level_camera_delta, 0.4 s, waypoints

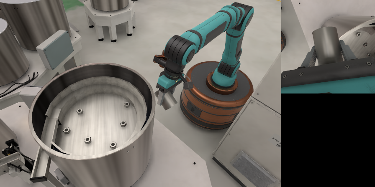R 104 571 502, -13 99 -10, -68 -16 -71, 60. Camera 1141, 0 73 68, 100 0 0

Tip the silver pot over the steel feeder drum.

R449482502489513492490
